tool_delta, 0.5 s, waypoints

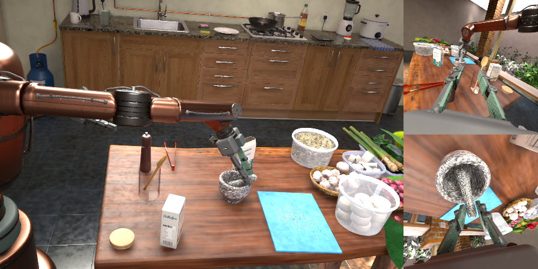R 248 751 1106, 55 82 -14, 38 -10 92, 30. L -265 661 1253, 91 7 -41, -42 5 -91, 44. Camera 873, 5 47 88, 99 -10 0

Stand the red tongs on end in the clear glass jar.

R500499501500500500521 L500500500
